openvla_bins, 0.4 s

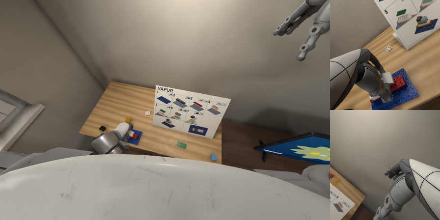R 360 -197 324, 2 49 87, 10 -87 48, 104, tips 9 -10 133, 25 112 135, 7 113 135, -11 113 131. L -219 149 706, 1 47 88, -22 86 -46, 13, tips 16 -30 122, 18 -72 123, 7 -49 68, -11 -46 60. Base. Head 6 60. Camera 765, 0 -48 -88

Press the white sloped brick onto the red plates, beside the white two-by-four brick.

128 128 128 128 128 128 255 128 128 128 128 128 128 128 128 128 128 128 128 127 129 129 128 128 128 0 128 128 128 128 128 128 128 128 128 128 128 128 128 128 128 128 128
